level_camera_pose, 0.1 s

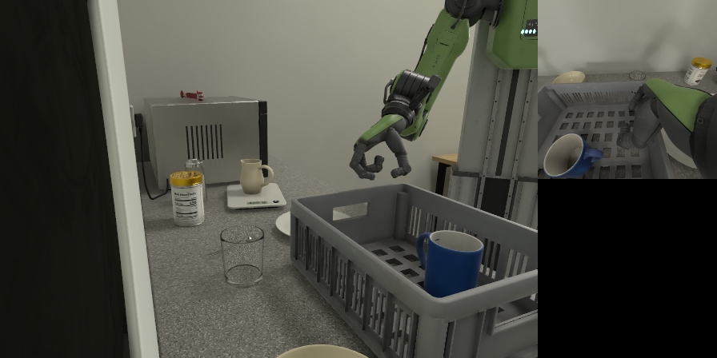R 213 187 631, 9 84 -54, -100 7 -7, 17, tips 17 24 107, 17 70 108, 6 43 74, -10 40 66. Camera 362, 0 27 96, 100 1 0
R553547408509584446400507493017t500500500i500500500m500500500r500500500

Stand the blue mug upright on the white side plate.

R561548402513582444402501479017
